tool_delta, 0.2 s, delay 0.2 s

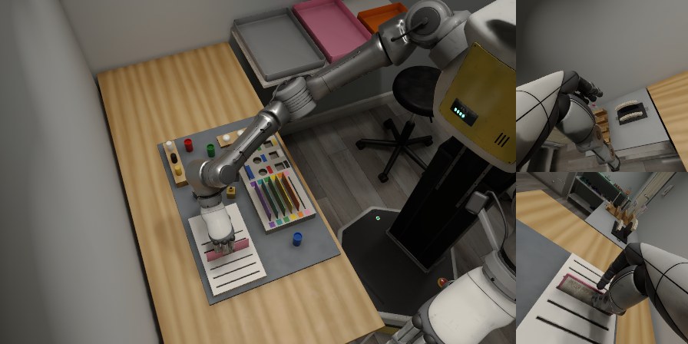R -82 1070 484, 3 100 -9, 32 -10 -94, 2, tips 16 37 134, 17 65 136, 7 47 80, -11 44 71. L 235 599 140, 0 100 0, 81 0 59, 104, tips 9 10 133, 25 -112 135, 7 -113 135, -11 -113 131. Base. Camera 1156, 0 82 57, 100 0 0

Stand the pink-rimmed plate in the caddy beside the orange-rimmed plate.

R500500502500500500499t500500500i500500500m500500500r500500499 L500500500 B500500500
